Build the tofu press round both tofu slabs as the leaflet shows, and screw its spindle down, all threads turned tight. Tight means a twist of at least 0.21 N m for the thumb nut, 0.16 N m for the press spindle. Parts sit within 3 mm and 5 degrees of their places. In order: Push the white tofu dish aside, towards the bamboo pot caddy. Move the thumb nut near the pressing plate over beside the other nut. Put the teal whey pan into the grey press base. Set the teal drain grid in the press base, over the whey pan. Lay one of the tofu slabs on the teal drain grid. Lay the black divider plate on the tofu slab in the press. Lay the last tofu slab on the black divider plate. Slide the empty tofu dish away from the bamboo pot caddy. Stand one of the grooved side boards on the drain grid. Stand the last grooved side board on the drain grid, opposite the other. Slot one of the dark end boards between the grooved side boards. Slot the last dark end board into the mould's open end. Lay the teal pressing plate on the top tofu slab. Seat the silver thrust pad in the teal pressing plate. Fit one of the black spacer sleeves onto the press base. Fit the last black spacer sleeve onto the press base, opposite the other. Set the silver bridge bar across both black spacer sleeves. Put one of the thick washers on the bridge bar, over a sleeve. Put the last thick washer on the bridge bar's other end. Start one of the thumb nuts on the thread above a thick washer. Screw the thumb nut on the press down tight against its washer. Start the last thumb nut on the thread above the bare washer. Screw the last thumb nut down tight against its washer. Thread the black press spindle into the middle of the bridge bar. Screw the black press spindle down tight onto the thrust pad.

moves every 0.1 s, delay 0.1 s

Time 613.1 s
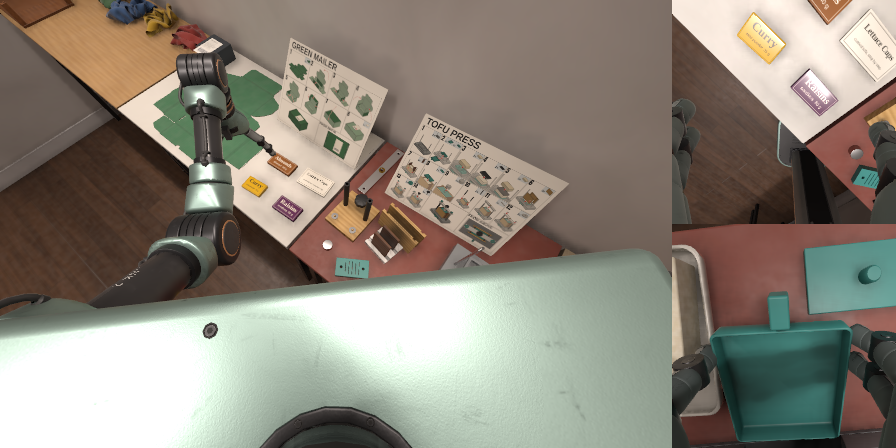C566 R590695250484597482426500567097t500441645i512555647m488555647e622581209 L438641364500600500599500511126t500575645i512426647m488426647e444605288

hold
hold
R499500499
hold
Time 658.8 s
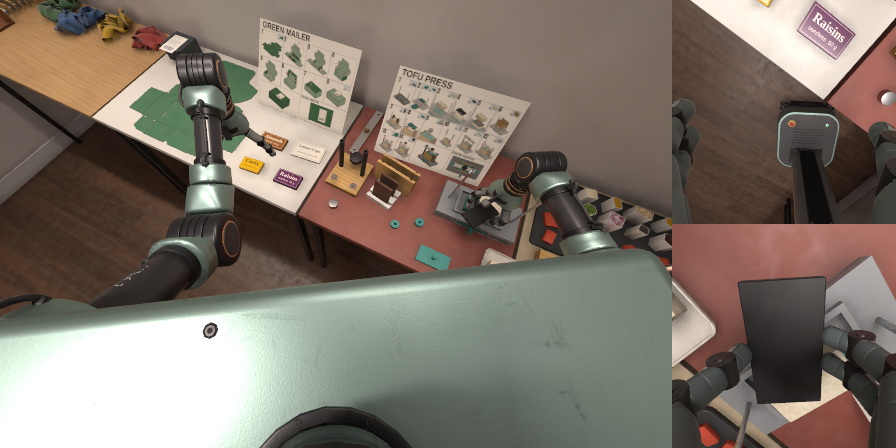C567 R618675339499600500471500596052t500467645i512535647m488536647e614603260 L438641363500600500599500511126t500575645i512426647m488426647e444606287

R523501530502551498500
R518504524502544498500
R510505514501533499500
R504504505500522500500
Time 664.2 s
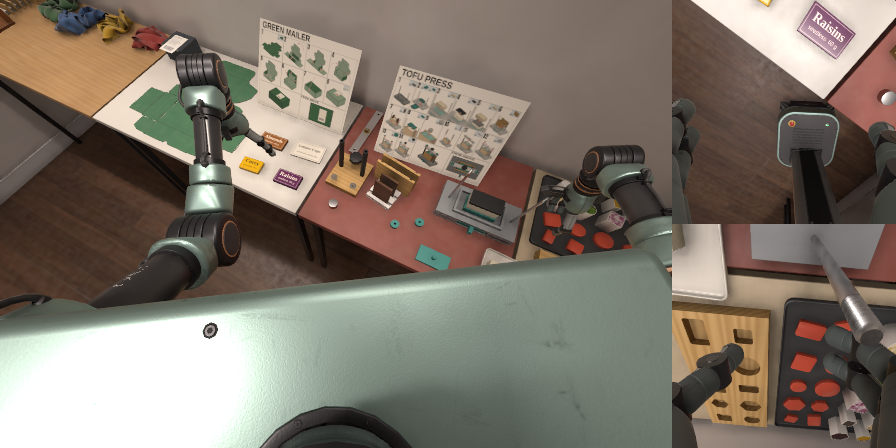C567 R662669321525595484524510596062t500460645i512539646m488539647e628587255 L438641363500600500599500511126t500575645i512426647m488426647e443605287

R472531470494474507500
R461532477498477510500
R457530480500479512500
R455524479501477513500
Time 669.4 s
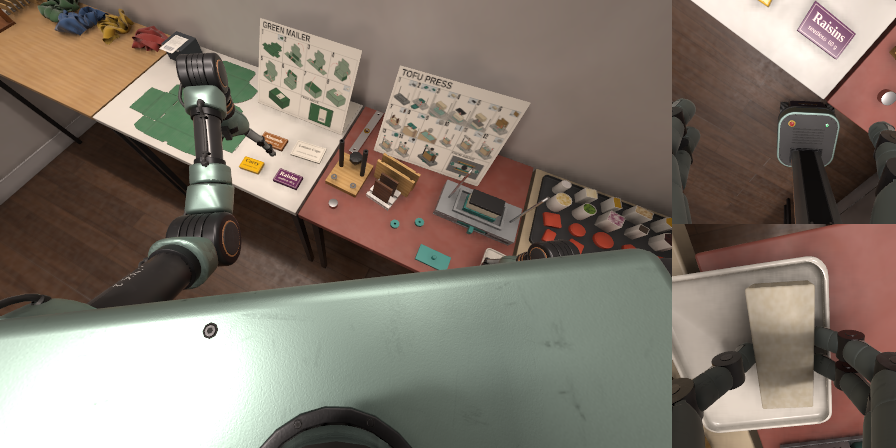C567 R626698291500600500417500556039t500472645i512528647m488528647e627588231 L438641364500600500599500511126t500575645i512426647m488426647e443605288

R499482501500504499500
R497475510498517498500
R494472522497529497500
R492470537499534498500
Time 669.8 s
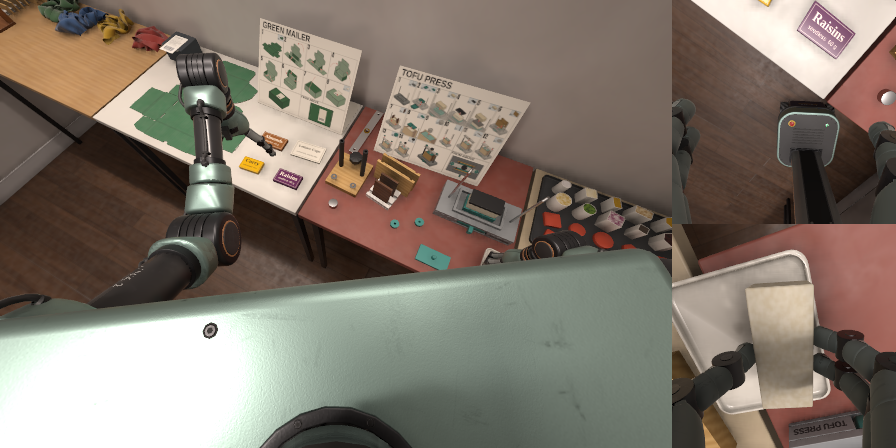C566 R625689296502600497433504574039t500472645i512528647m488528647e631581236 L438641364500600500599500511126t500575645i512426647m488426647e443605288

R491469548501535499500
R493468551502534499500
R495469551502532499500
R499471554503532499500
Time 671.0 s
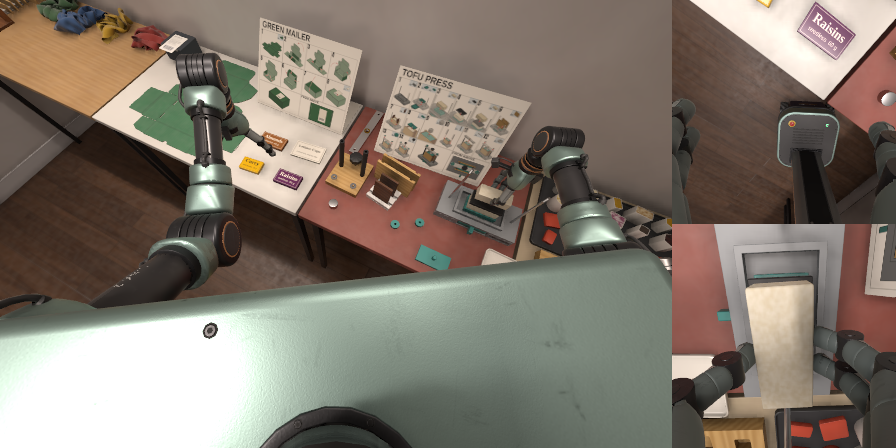C567 R627672349500600499546501589039t500472645i512528647m488528647e611602271 L438641363500600500599500511126t500575645i512426647m488426647e444606286

R499498498
hold
hold
hold
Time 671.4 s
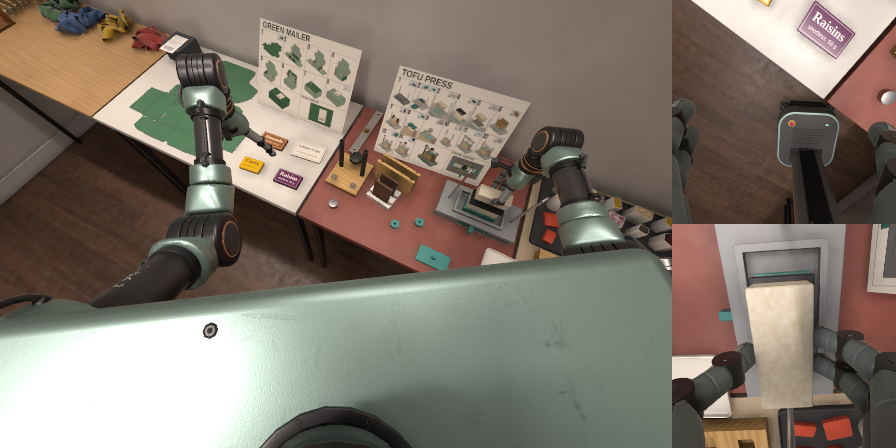C567 R627672349500600500546500589039t500472645i512528647m488528647e611602272 L438641363500600500599500511126t500575645i512426647m488426647e444605287

hold
R500502498
R500507498
R499507499
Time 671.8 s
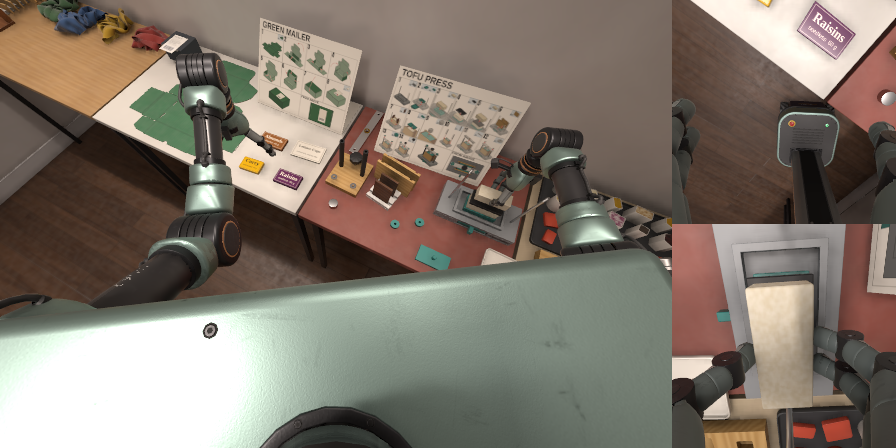C567 R627674349500600500546500589039t500472645i512528647m488528647e610603272 L438641363500600500599500511126t500575645i512426647m488426647e443606287

R499506499
hold
hold
hold
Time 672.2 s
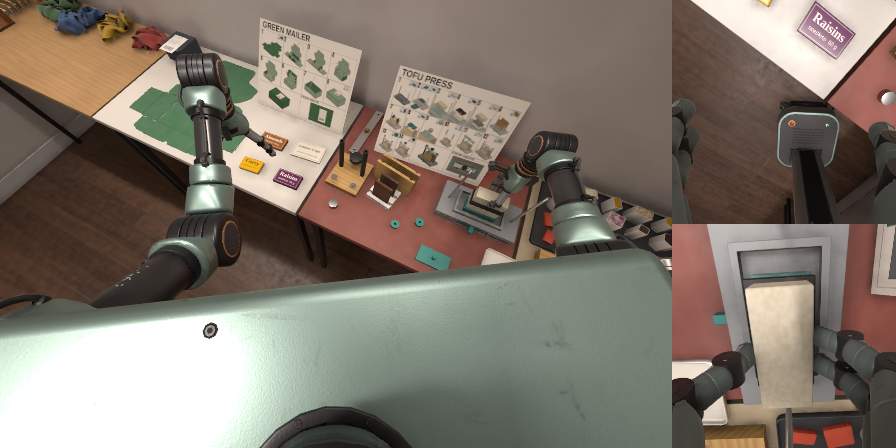C567 R627676349500600500546500589039t500472645i512528647m488528647e609603273 L438641363500600500599500511126t500575645i512426647m488426647e444605287

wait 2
R499499499t500504499i500497499m500497499
Rt500499500i500499500m500499500
Rt500498500i500502500m500502500
Rt500497500i500503500m500503500
Rt500497500i500504500m500504500
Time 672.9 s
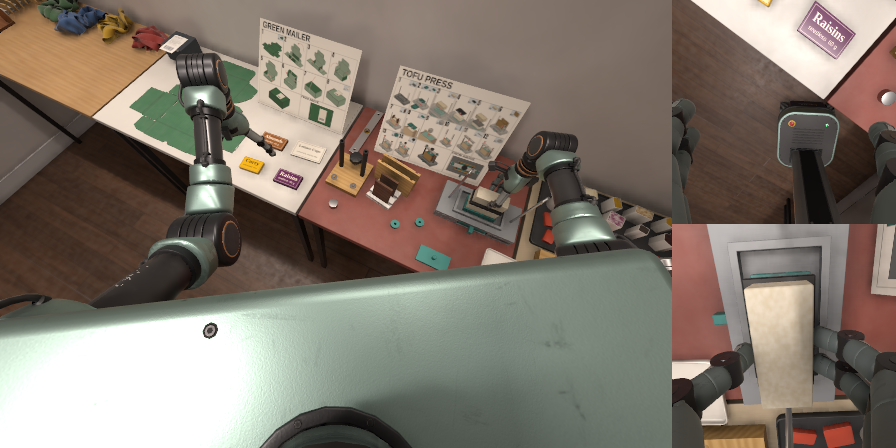C567 R627676350500600500546500589042t500470645i512529647m488529647e609603273 L438641363500600500599500511126t500575645i512426647m488426647e444606287

Rt500492500i500508500m500508500
hold
hold
hold
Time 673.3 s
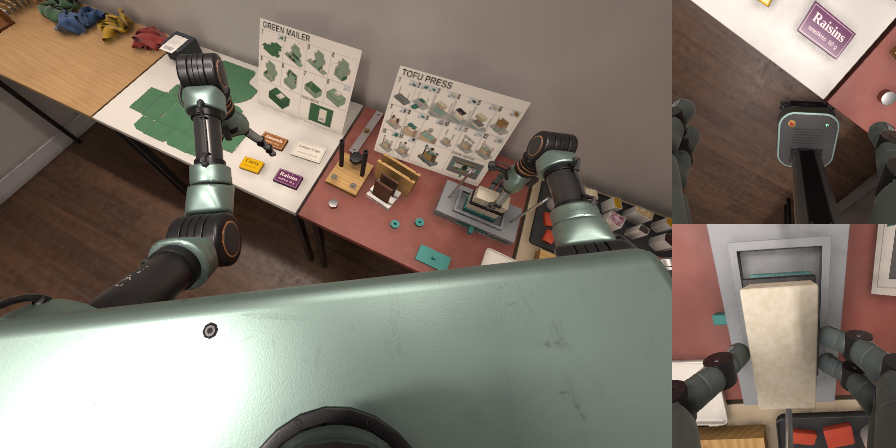C567 R627676350500600500546500589056t500463645i512536647m488536647e609603273 L438641363500600500599500511126t500575645i512426647m488426647e444605287

hold
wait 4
R499494498
R499488498
R500484499
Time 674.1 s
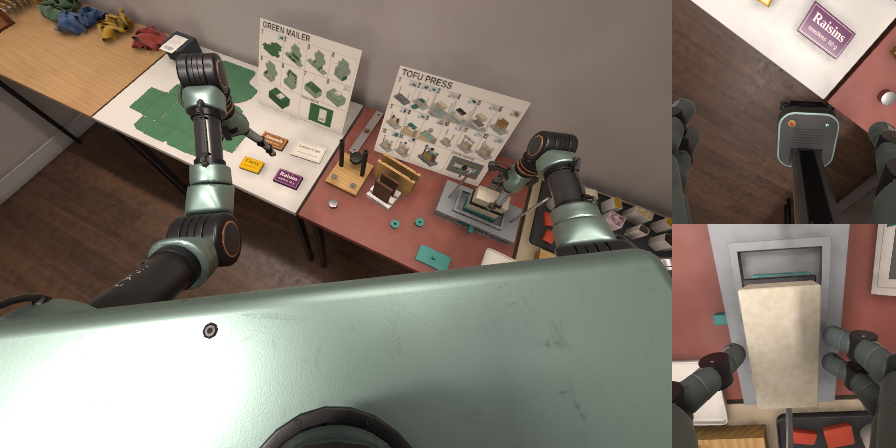C567 R627675349500600500546500589059t500462645i512537647m488537647e610603272 L438641363500600500599500511126t500575645i512426647m488426647e444605287

R500483499
R499485498
R499491499
R499495499
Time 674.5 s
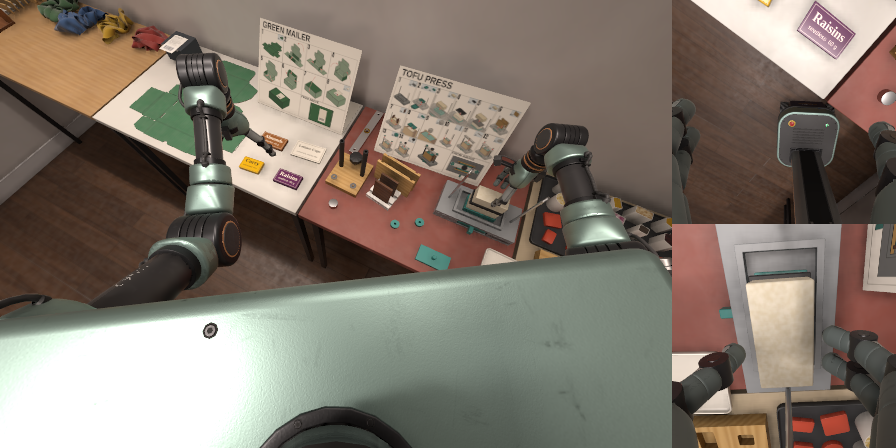C567 R627669349500600500546500589059t500462645i512537647m488537647e612601271 L438641363500600500599500511126t500575645i512426647m488426647e444606287

hold
hold
hold
R503493488501492499500t500492500i500509500m500508500
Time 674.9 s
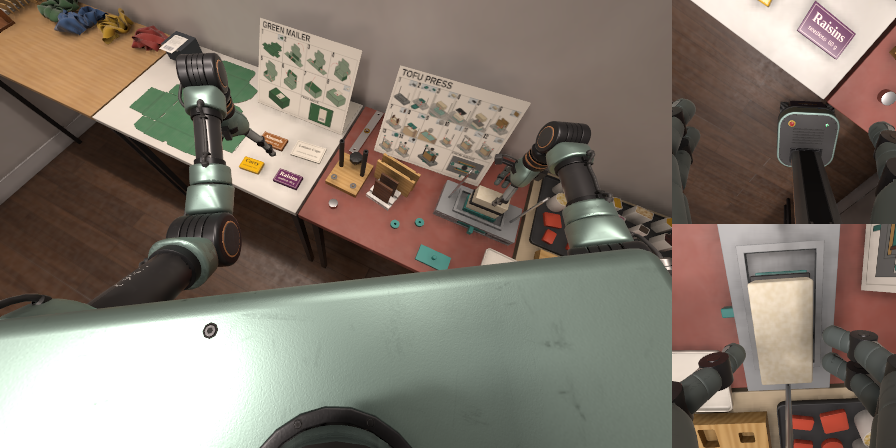C567 R627669350500600500546500589059t500462645i512537647m488537647e613601271 L438641363500600500599500511126t500575645i512426647m488426647e444605287

R507489475502484499500t500489500i500511500m500511500
R510490460501476499500
R509493450499471500500
R507501447497469500500
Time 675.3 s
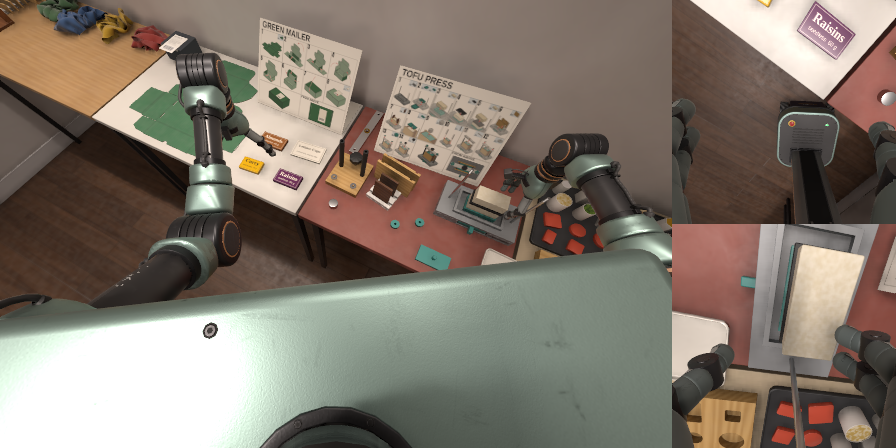C567 R631665335502600501514499599079t500451645i512547647m488547647e626590256 L438641363500600500599500511126t500575645i512426647m488426647e443606287

R505509447496468501500
R503517452497470502500
R503524454499472502500
R504529454501472502500
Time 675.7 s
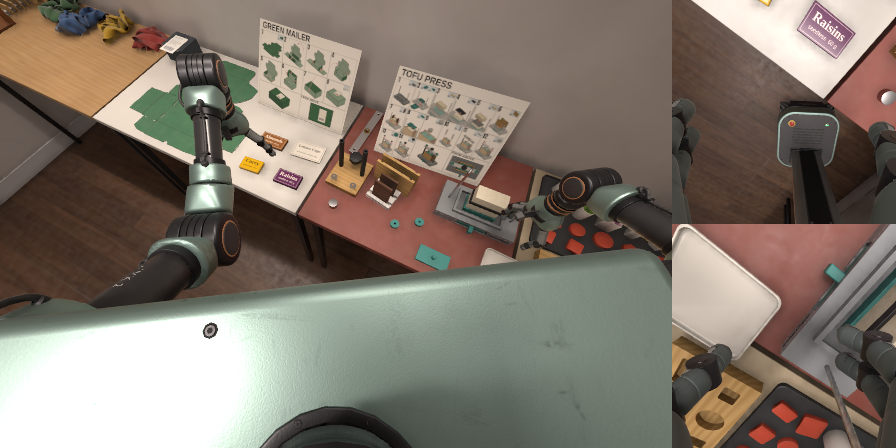C567 R633673314501600498468502595080t500451645i512548647m488548647e636571248 L438641364500600500599500511126t500575645i512426647m488426647e443605287

R504530455503471502500
R503530457503468502500
R503531459501465501500
R502527471500469499500
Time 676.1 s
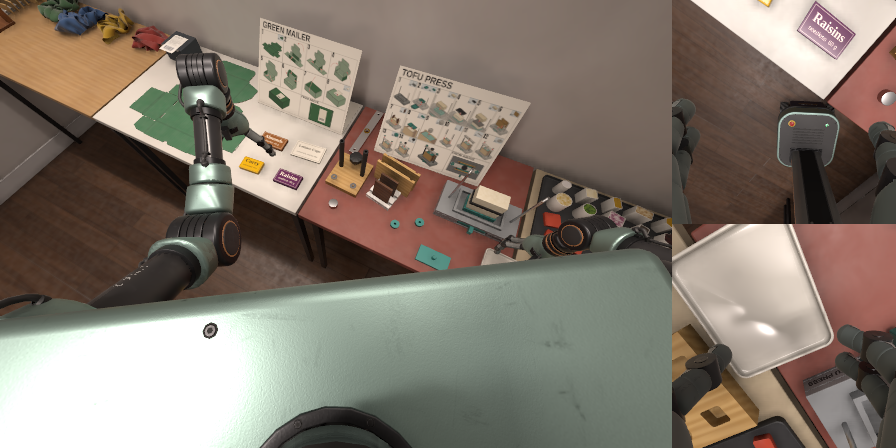C567 R634687295498600501428498569080t500451645i512548647m488548647e636570241 L438641363500600500599500511126t500575645i512426647m488426647e443605287

R500520485500476498500
R498512495499484499500
R498506499499492499500
R499502500500497499500
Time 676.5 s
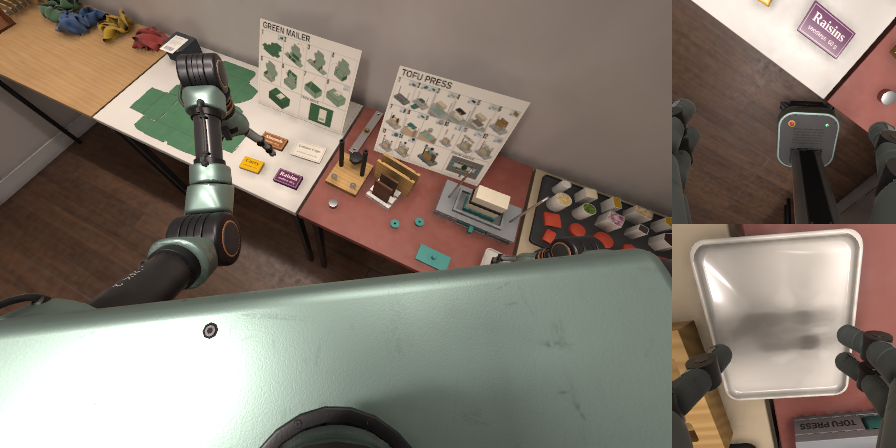C567 R635694292500600500413500549080t500451645i512548647m488548647e632580235 L438641364500600500599500511126t500575645i512426647m488426647e443605288

R500500499
hold
hold
hold
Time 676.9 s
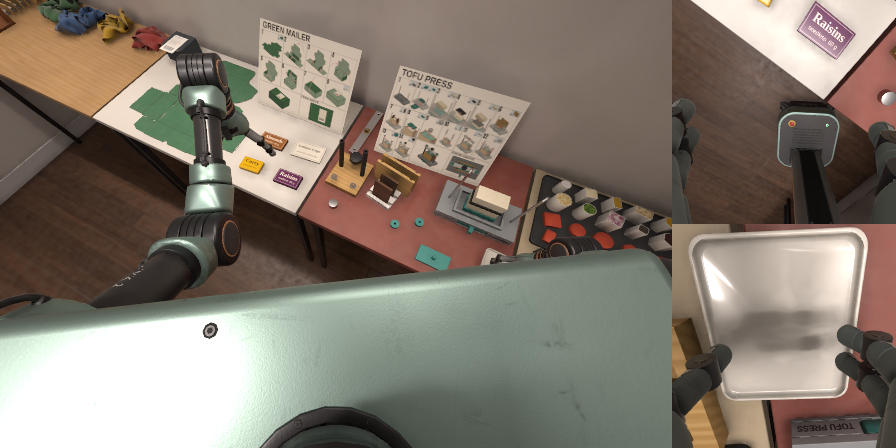C567 R635694292500600500412500548080t500451645i512548647m488548647e631580235 L438641364500600500599500511126t500575645i512426647m488426647e443605288

hold
R499503498
R499509497500501500500
R500512496
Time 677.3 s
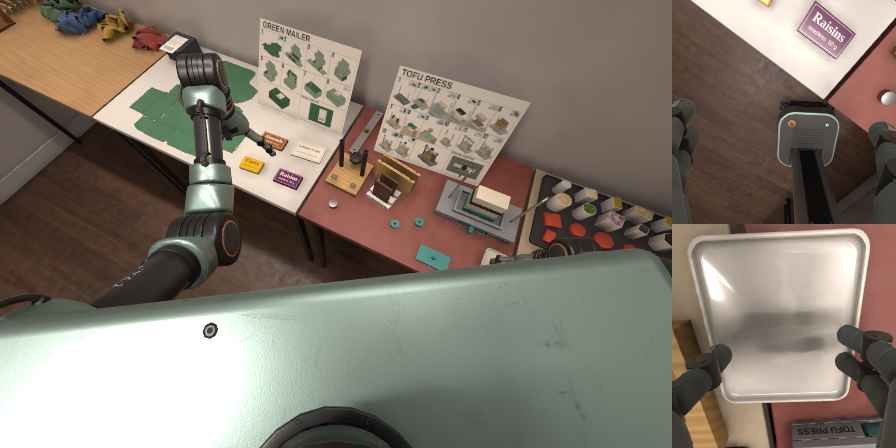C567 R635696291500600500413500549080t500451645i512548647m488548647e630583234 L438641364500600500599500511126t500575645i512426647m488426647e443605287

R499512497
R497509499
R496507500
R494503502
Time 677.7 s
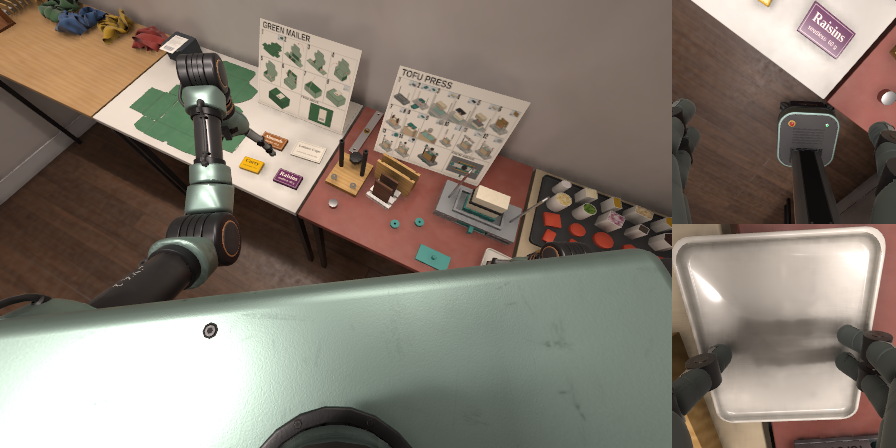C567 R634701291500600500413500549080t500451645i512548647m488548647e626589233 L438641364500600500599500511126t500575645i512426647m488426647e443605288

R491500504
R488499506
R484499507
R482499508
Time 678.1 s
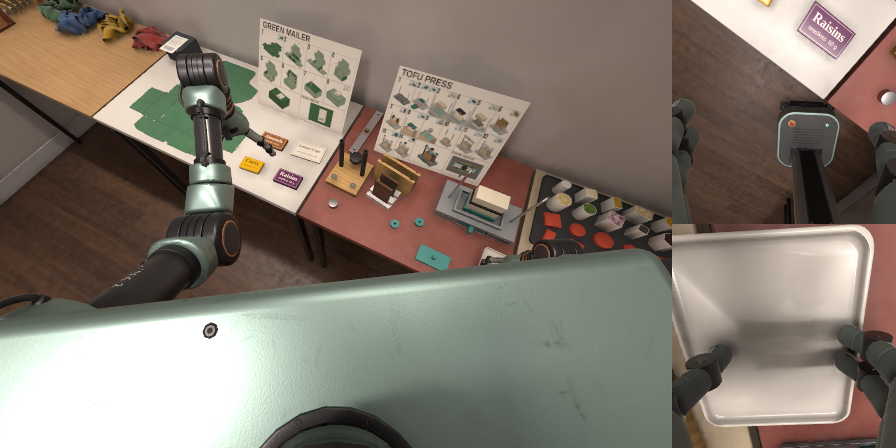C567 R629702294500600500413500549080t500451645i512548647m488548647e624592232 L438641364500600500599500511126t500575645i512426647m488426647e443605288

R482498508
R482499508i500501500
R483499508
R482499508
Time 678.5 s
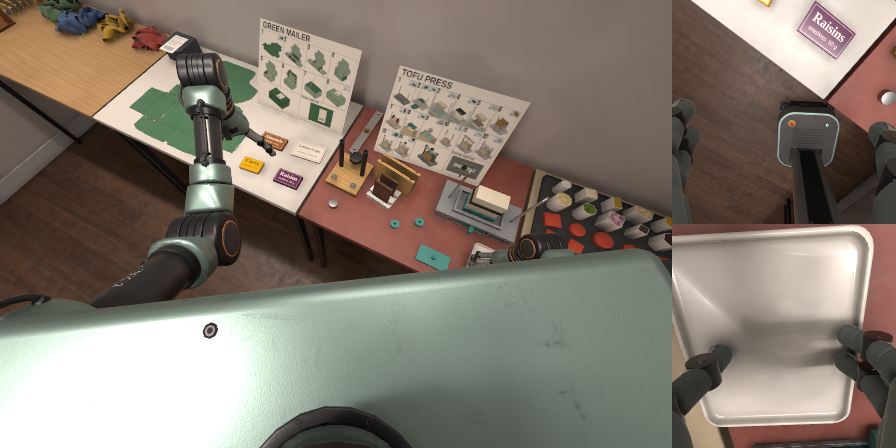C567 R622702298500600500413500549080t500451645i512548647m488548647e620597233 L438641364500600500599500511126t500575645i512426647m488426647e443605288

R483499508
R487499506m500501500
R492499503
R496499501
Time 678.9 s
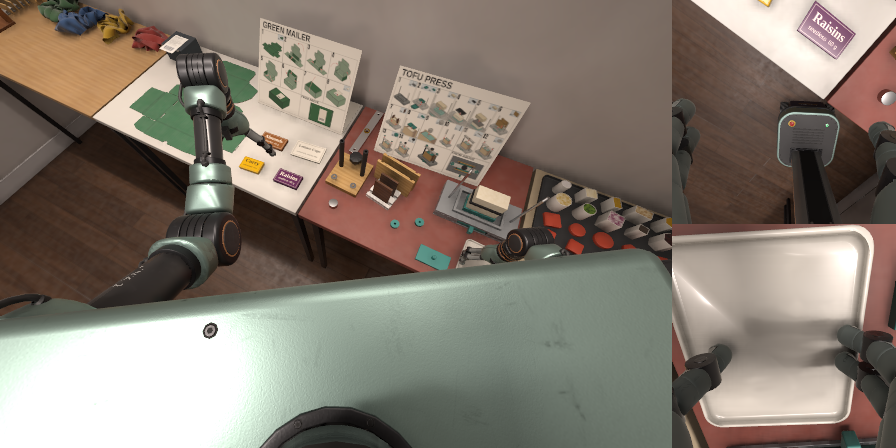C567 R617702301500600500413500549080t500451645i512548647m488548647e617601233 L438641364500600500599500511126t500575645i512426647m488426647e444605288

hold
R499499499
Ri500502500
R499497499t500504500i500496500m500496500
R500491498t500512500i500488500m500488500
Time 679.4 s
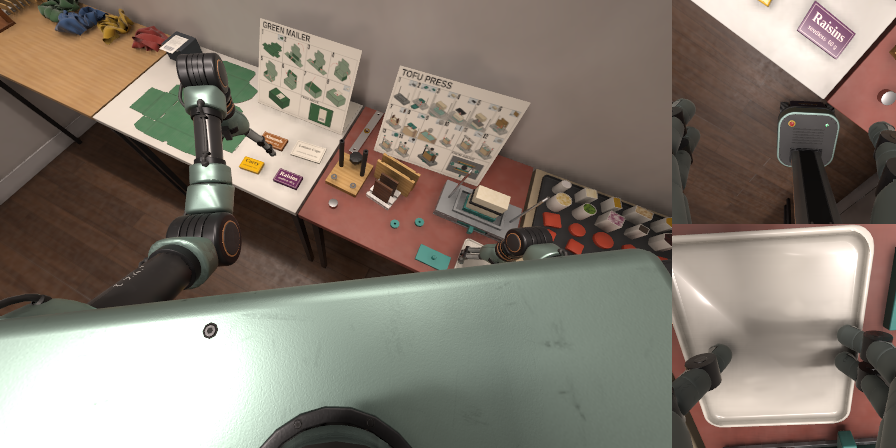C567 R616701301500600500413500549079t500451645i512548647m488547647e617601233 L438641364500600500599500511126t500575645i512426647m488426647e444605288

R501485498499499499500
R499482503496495498500t500509500i500488500m500488500
R495481510493490498500t500511500i500488500m500488500
R484483526493486501500t500511500i500488500m500488500
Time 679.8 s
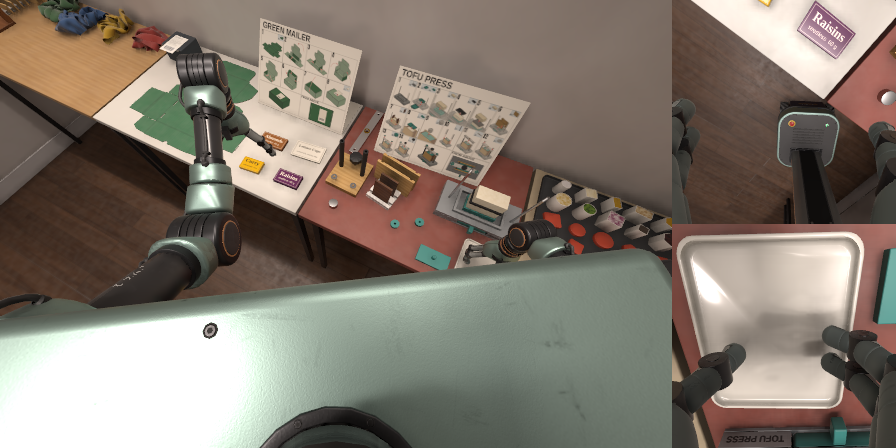C566 R616694303503600495409505542053t500464646i512534647m488533647e619599236 L438641364500600500599500511126t500575645i512426647m488426647e443605288

R474487540495485505500t500512500i500488500m500488500
R469488546497486506500t500512500i500488500m500488500
R467487547499486506500t500509500i500492500m500492500
R467486545500485505500t500504499i500497499m500497499
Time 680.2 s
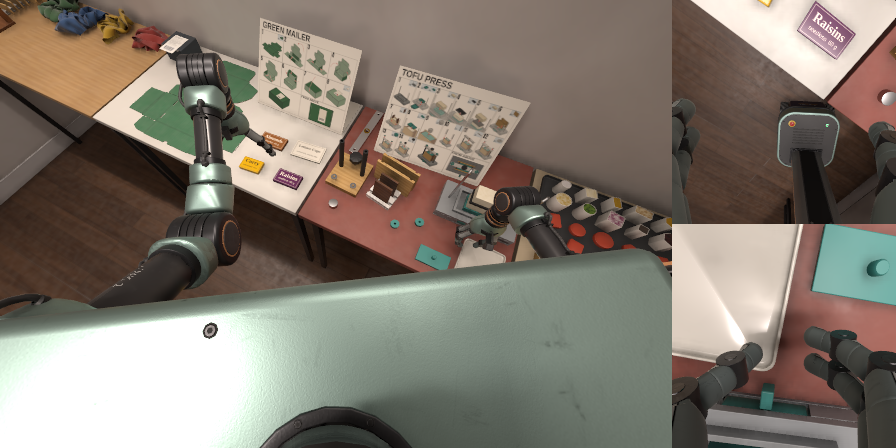C567 R604689321496599489402498521025t500478646i512520647m488520647e607611250 L438641364500600500599500511126t500575645i512426647m488426647e444605287

R466484544501483505500t500503500i500497500m500497500
R465481541501479506500t500502499m500498499
R465478540502476507500t500505499i500496499m500496499
R465476540504472509500t500501500i500499500m500499500
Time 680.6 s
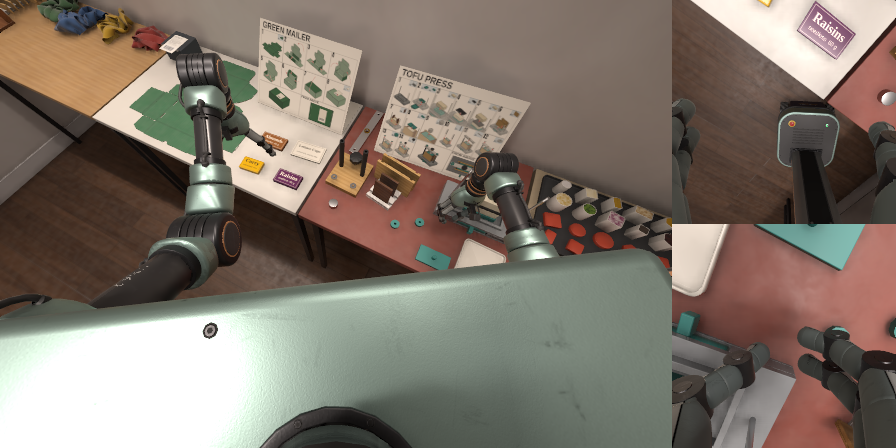C567 R589682340490599489401489490019t500481645i512517647m488517646e594616267 L438641363500600500599500511126t500575645i512426647m488426647e444605287

R465476540505470510500t500503499i500498499m500498499
R465477540506471509500t500501501i500499501m500499501
R465479540506472507500t500501500i500499500m500499500
R465484537506474501500t500504499i500497499m500497499
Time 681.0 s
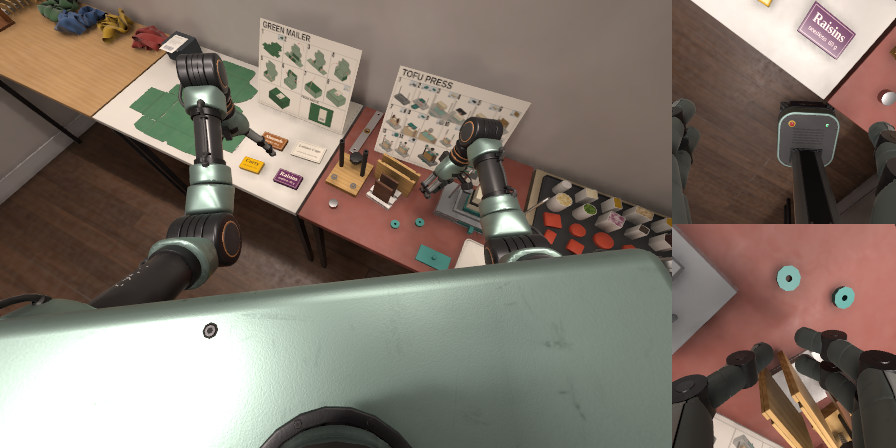C567 R574673358482598490417479449016t500483645i512516647m488516646e583613284 L438641363500600500599500511126t500575645i512426647m488426647e444606287

R466489534508475494500t500501500i500499500m500499500
R476495520509480489500t500499501m500500501
R489498507508486489500t500498501i500501501m500501501
R497499499506492492500
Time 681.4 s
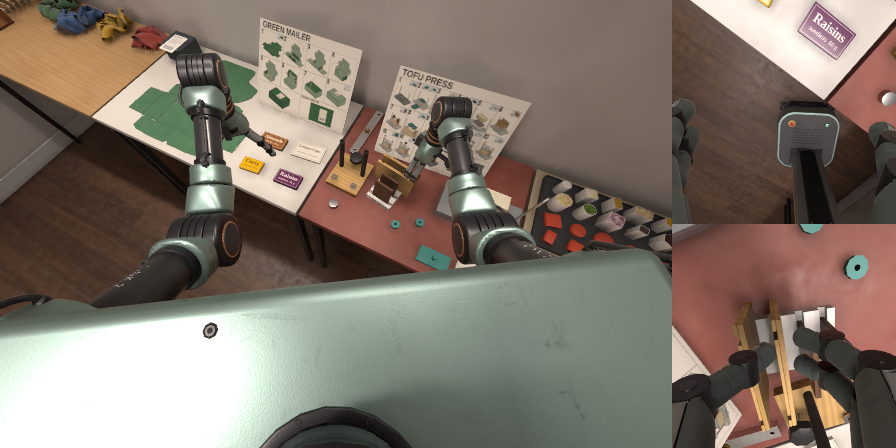C567 R565670368496600497435495424015t500484645i512515646m488515647e570613289 L438641363500600500599500511126t500575645i512426647m488426647e444606286

R500499497503496495500
hold
hold
R500500500
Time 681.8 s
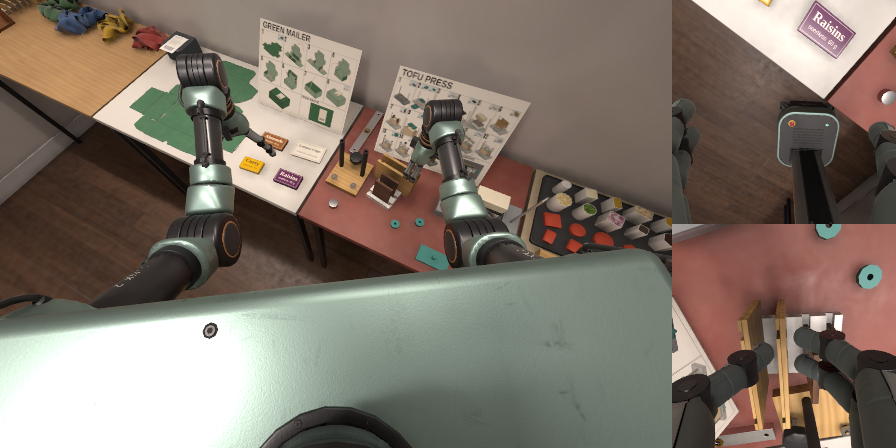C567 R564670368500600500438500422015t500483645i512515647m488515647e568614289 L438641363500600500599500511126t500575645i512426647m488426647e444606287

R500499500501500500500
hold
hold
hold
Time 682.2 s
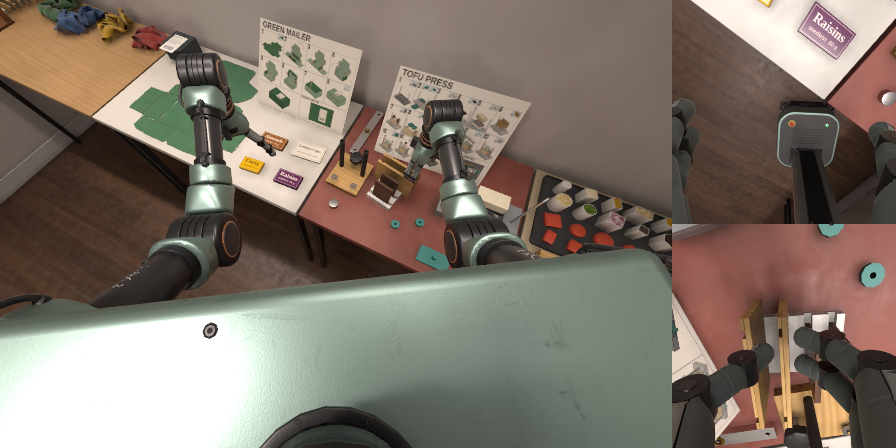C567 R565670368500600500438501422015t500483645i512515647m488515647e568614288 L438641363500600500599500511126t500575645i512426647m488426647e444606287

R500499498
R500502499
R500508499
R500514499500501500500
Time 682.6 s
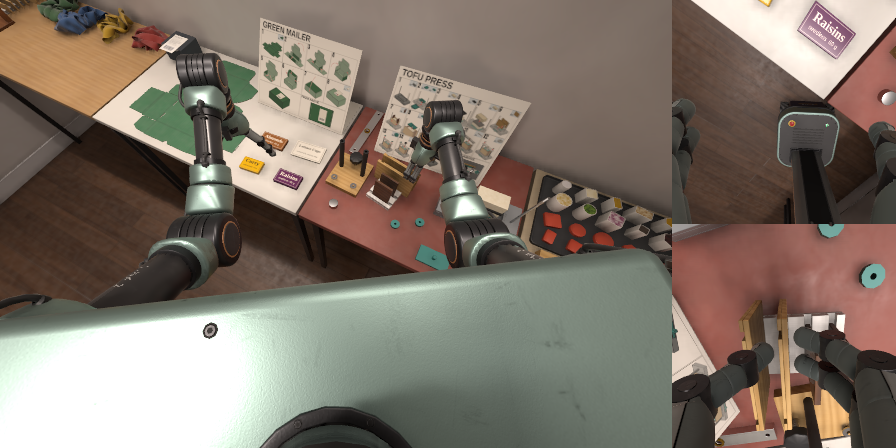C567 R565672368500600500438500422015t500483645i512515647m488515647e568614288 L438641363500600500599500511126t500575645i512426647m488426647e444606287

R500518498
R500517499500500500500
R499513499
R499507499
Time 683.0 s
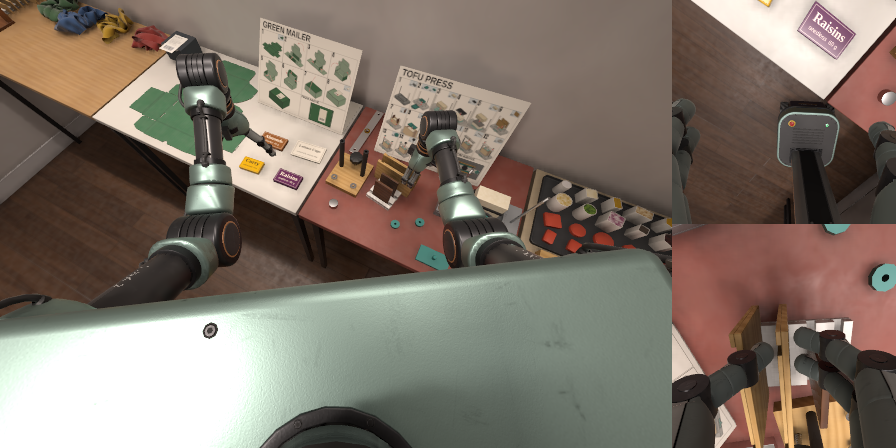C567 R565679368500600500437500422015t500483645i512515647m488515647e567614289 L438641363500600500599500511126t500575645i512426647m488426647e444606287

hold
hold
hold
Rt500505500i500495500m500495500
hold
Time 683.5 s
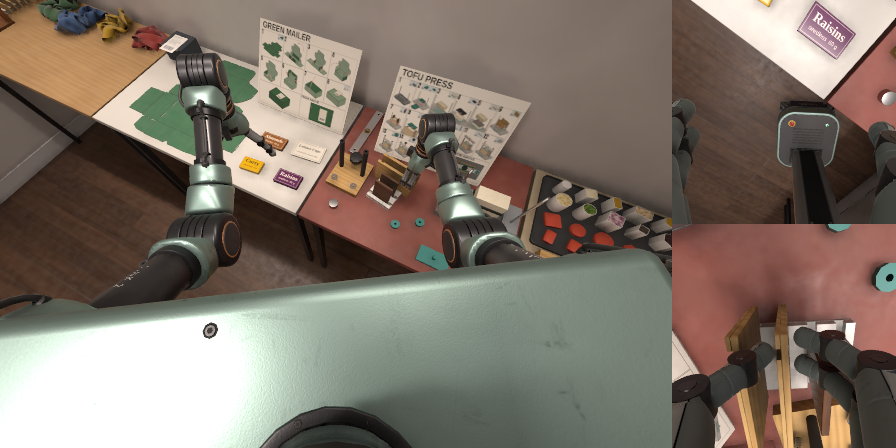C567 R565680368500600500437500422014t500484645i512515647m488515647e567614289 L438641363500600500599500511126t500575645i512426647m488426647e444606287

Ri500494500m500495500
Rt500505500i500494500m500495500
Rt500501500i500499500m500499500
Rt500513494i500490496m500491496
Rt500525486i500481490m500481491
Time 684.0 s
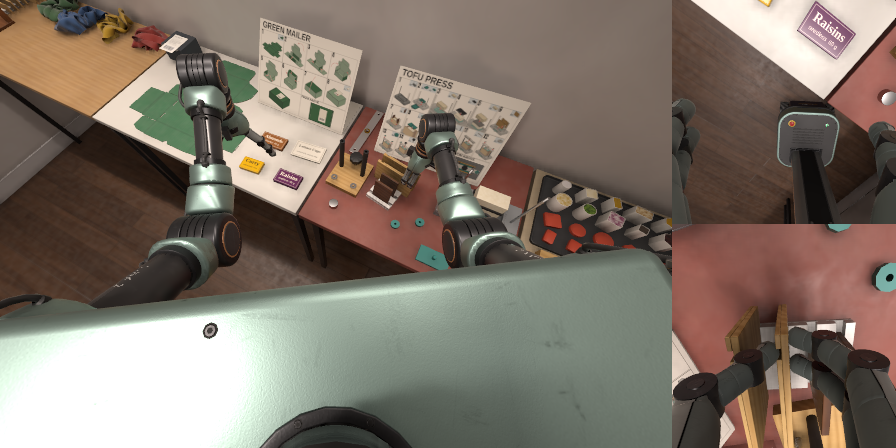C567 R565680368500600500437500422007t500487646i512511648m488511647e567614289 L438641363500600500599500511126t500575645i512426647m488426647e444606287

Rt500532479i500474485m500475486
hold
Ri500474486m500475486
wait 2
R500491499
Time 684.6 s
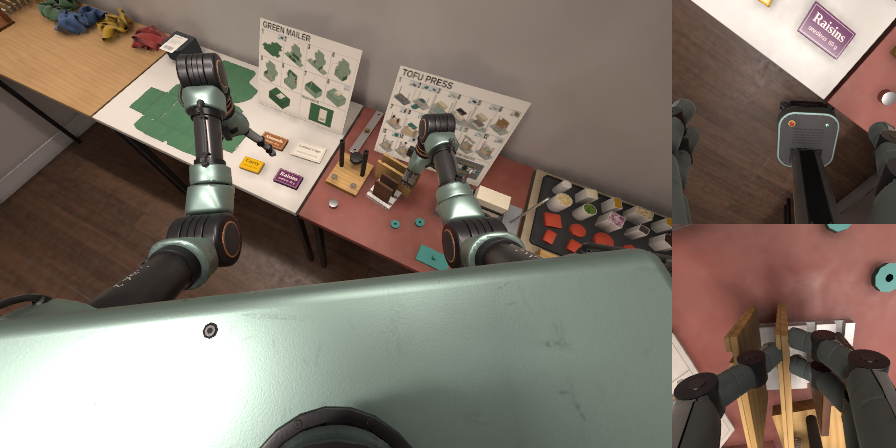C567 R565680368500600500437500422002t500490644i512509646m488509646e567614289 L438641363500600500599500511126t500575645i512426647m488426647e444606287

R500482499500500501500
R500469498499499505500
R502457498499500509500
R506448498499508512500
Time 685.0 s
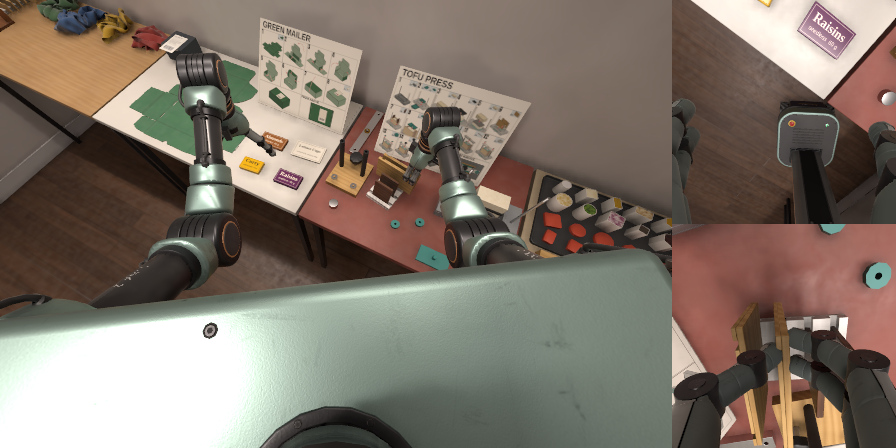C567 R565671368495600499438496422002t500491644i512509646m488509646e571613288 L438641363500600500599500511126t500575645i512426647m488426647e444606287

R509447498498518511500
R514457499497531505500
R519468502496542499500
R522480504496547495500
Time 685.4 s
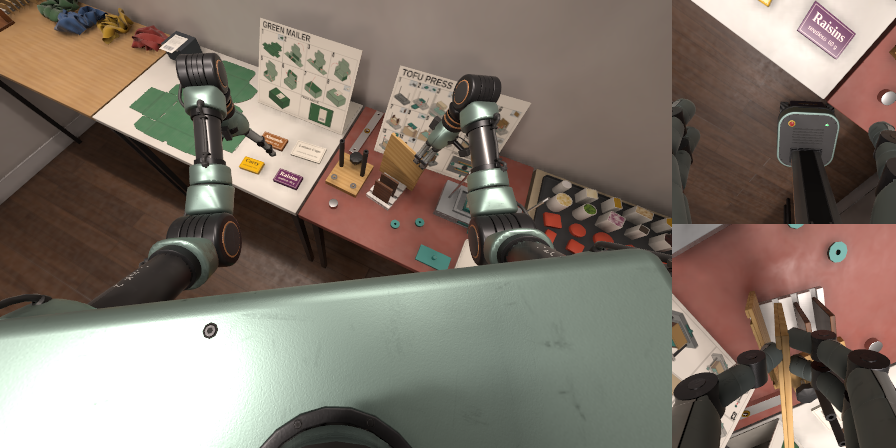C567 R569651368485599501415487448002t500491644i512509646m488509646e581610290 L438641363500600500599500511126t500575645i512426647m488426647e444606287

R526487505497549494500
R531492504497549495500
R536495504498549497500
R540499504499549497500
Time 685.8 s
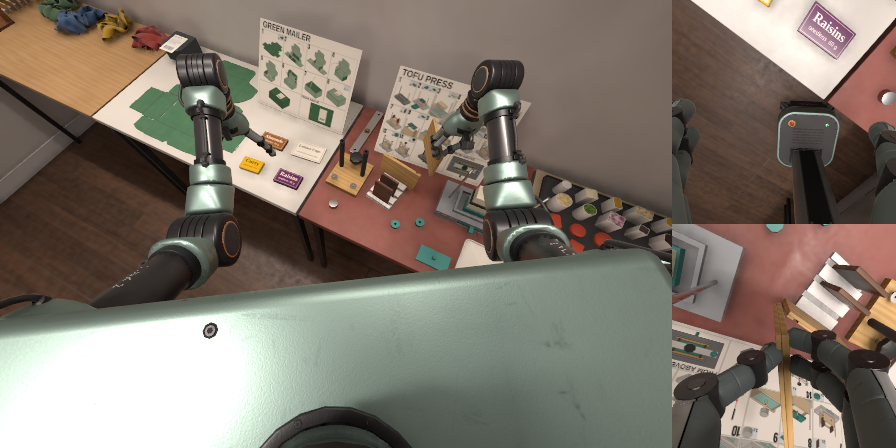C567 R582646371494600503402493519002t500491644i512509646m488509646e588607291 L438641363500600500599500511126t500575645i512426647m488426647e444606287

R540504502500548498500
R539508501502548498500
R539511499502549498500
R538515495502549498500
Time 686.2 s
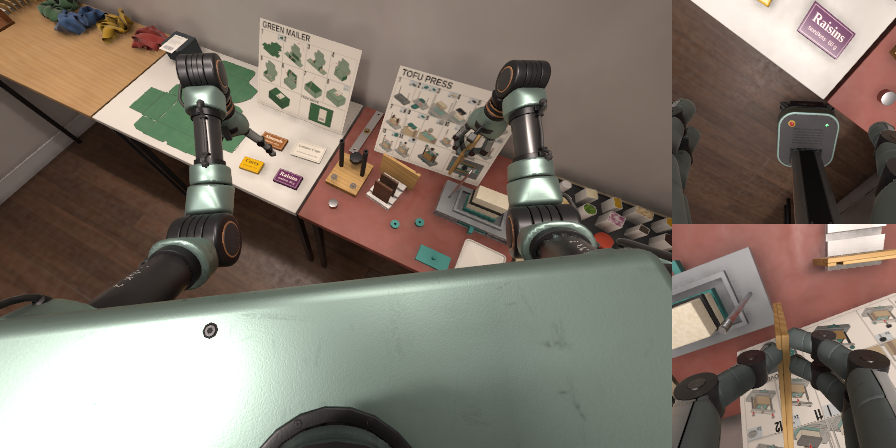C567 R600649372500600506440495580002t500491644i512509646m488509646e595603290 L438641363500600500599500511126t500575645i512426647m488426647e444606287

R537520492502548499500
R534524490502548500500
R530526488501547500500
R520523490500540501500
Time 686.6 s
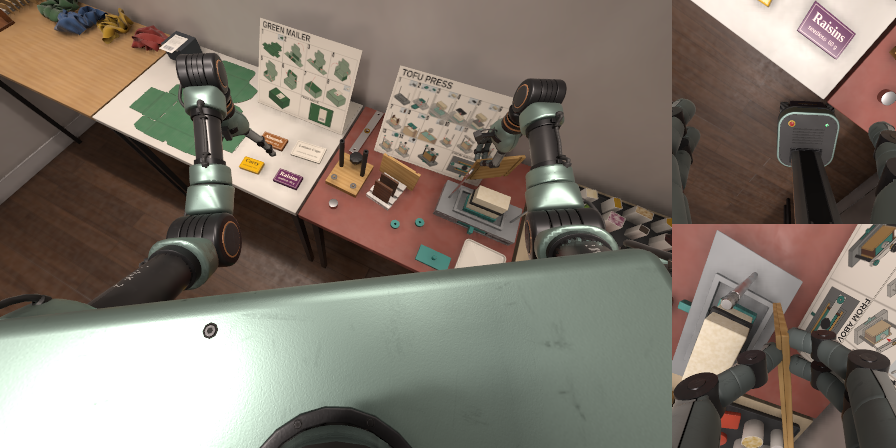C567 R616659369505600506508494599002t500491644i512509646m488509646e600602287 L438641363500600500599500511126t500575645i512426647m488426647e444606287

R509516494500529501500
R501508497500517500500t500529482i500474485m500474486
R498503497500509500500
R498500498
